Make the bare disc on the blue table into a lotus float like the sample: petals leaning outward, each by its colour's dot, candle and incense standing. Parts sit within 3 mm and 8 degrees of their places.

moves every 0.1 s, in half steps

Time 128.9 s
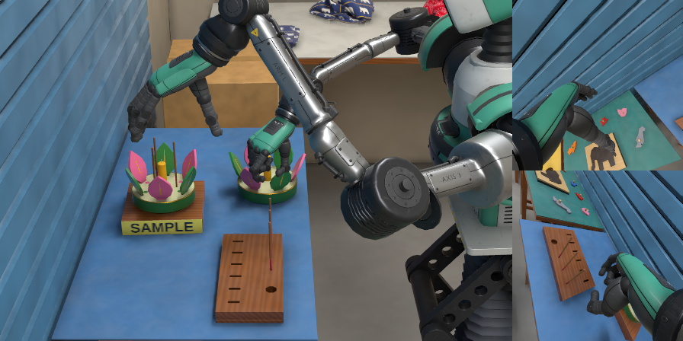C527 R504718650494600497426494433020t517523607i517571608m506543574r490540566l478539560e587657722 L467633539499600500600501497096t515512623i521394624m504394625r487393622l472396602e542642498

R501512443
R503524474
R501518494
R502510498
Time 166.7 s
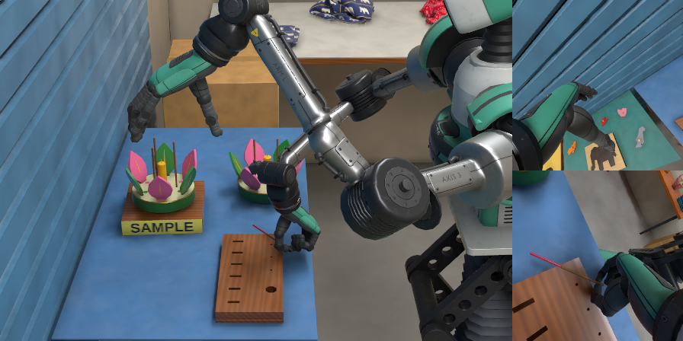C527 R514756636474595484582531549000t517536605i519552607m506544572r490540564l479539558e556684692 L467633539499600500600501497096t515512623i521394624m504394625r487393622l472396602e542642498

R500500500t501505498i501495498m500500497r500500497
R500490500t501504499i500496499m500500497r500500497l501501497
R500476500t501502500i500498500m500500497
R500460500t501501500m500500497r500500497
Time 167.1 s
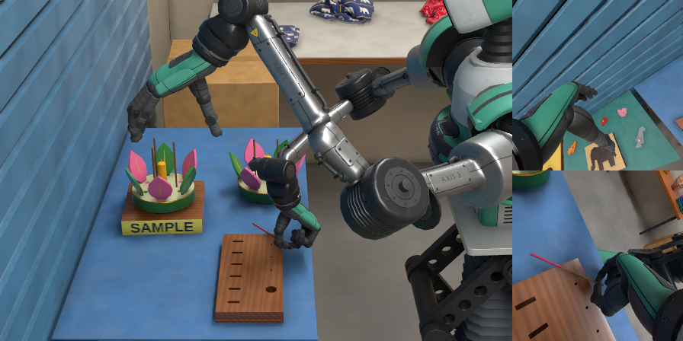C527 R514753636474595484582531549000t517536606i519552608m507544568r491540561l479540554e556684692 L467633539499600500600501497096t515512623i521394624m504394625r487393622l472396602e542642498

R500452500m500500497r499501498l500501499
R500460500
R500474500m500500499r499502500
R500486500
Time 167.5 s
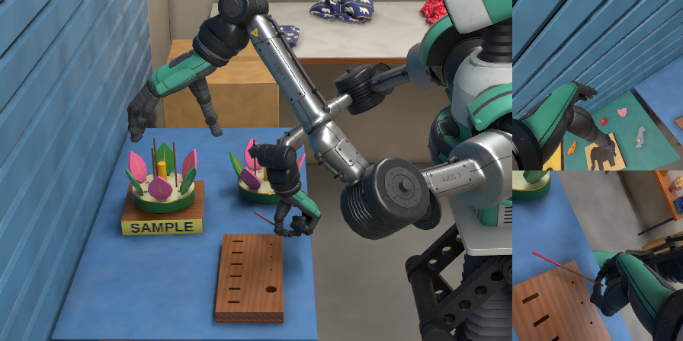C527 R514745636474595484582531549000t518536606i519552608m507544566r490541559l479541554e556681694 L467633539499600500600501497096t515512623i521394624m504394625r487393622l472396602e542642498

R500492500
hold
hold
hold
R500484500e493482505
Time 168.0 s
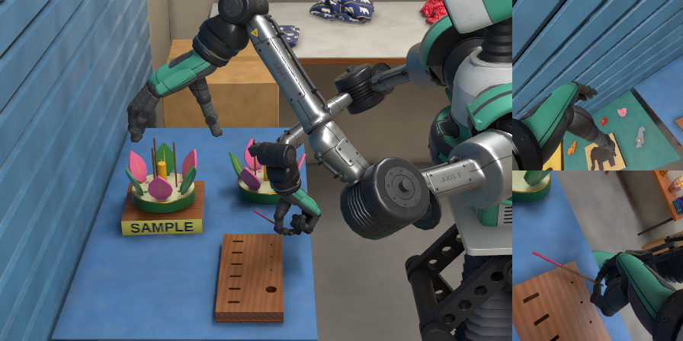C527 R514745636474595484582531549000t518536606i519552608m507544566r490542560l479541554e556681694 L467633539499600500600501497096t515512623i521394624m504394625r487393622l472396602e542642498

R498464500500504500500e486468509
R481442502497518495500e482462507
R465432503494534491500i500499499m500500501e477460501
R436428503486554487500e475464493
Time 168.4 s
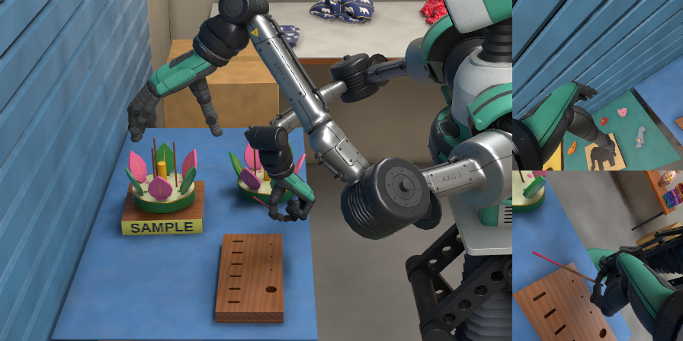C527 R510734637475596485588529537000t518536606i519552608m507544566r490542560l479541554e552673695 L467633539499600500600501497096t515512623i521394624m504394625r487393622l472396602e542642498

R417438505481570484500
R411448506477580485500t500503499i500498499
R413462505476582489500i501497498m500500499r500500499
R415472505475582493500t500504499i501496498m500501498r500500498l500500499
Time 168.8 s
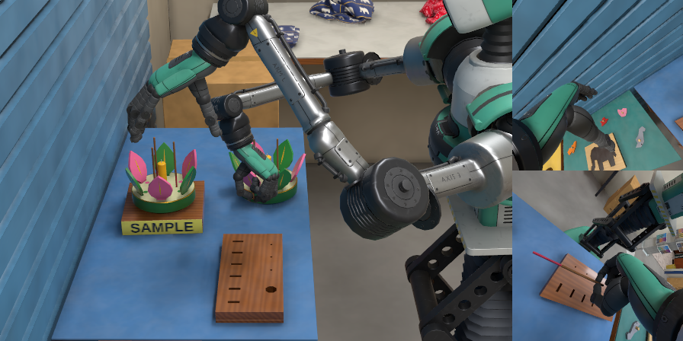C527 R492723638476596484596521481000t517536606i519552608m507544567r490542559l479541554e548671691 L467633539499600500600501497096t515512623i521394624m504394625r487393622l472396602e542642498

R415480505472580498500t501504498l500501498
R415486505473580505500i501496498m500501498r500501498
R416492503474582507500t501504498m500500498r500501498
R414498503475582511500t501505498i501495497l500500499
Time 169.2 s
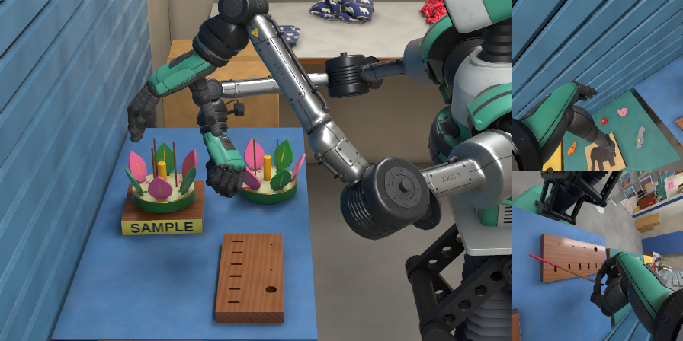C527 R474720638466592483568512427000t518537605i520552608m507545564r490542557l478542552e548672690 L467633539499600500600501497096t515512623i521394624m504394625r487393622l472396602e542642498

R409504504476582516500r500501499
R399512504478582520500
R396526501481578521500
R420556500488558518500
